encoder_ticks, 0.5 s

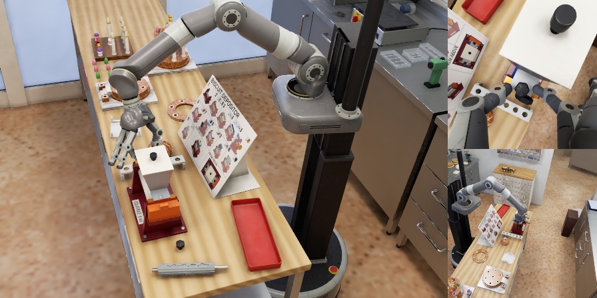R joints -8 49 0 77 0 78 -61, 652 173 190, -22 31 -93, 82 58 0, 40, tips 0 -33 175, 30 124 157, 0 31 178, -30 123 159. Torso joints 899. Base. Camera 625 1539 1333, -14 -76 -64, -99 13 5
1960,2606,2047,2929,2042,2931,1359,40,0,-33,175,30,124,157,0,31,178,-30,123,159,899,0,0,2048

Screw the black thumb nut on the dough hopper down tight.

1958,2605,2048,2932,2044,2927,1362,40,0,-33,175,30,124,158,0,30,178,-30,125,156,899,0,0,2048
